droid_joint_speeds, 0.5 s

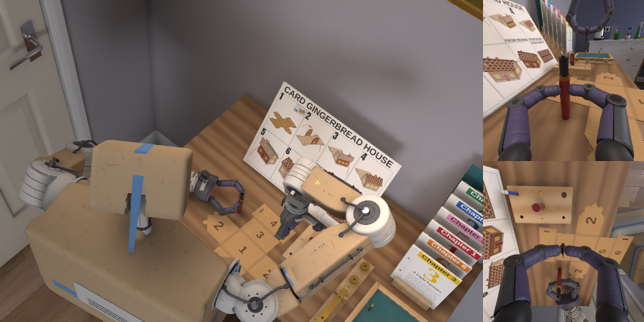R joints 121 32 -118 120 -68 15 9, 347 -238 136, 0 0 -100, -97 24 0, 4, tips 0 -11 130, 0 9 131. L joints 44 21 -80 74 -7 30 131, 399 -74 64, 12 -99 -3, -99 -12 0, 8, tips 0 14 129, 0 -11 130. Torso joints 437. Base. Camera -429 -382 1628, 51 20 -84, 47 -88 8

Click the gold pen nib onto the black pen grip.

[-0.20, -0.65, 0.23, -0.62, -0.05, 0.12, 0.84, 1.00, 0.000, 0.002, -0.002, 0.000, 0.000, -0.002, 0.00, 0.00, 0.00, 0.00, 0.00, 0.00, 0.00, 1.00, 0.000, 0.000, 0.000, 0.000, 0.000, 0.000, 0.000, 0.000, 0.000, 0.000]
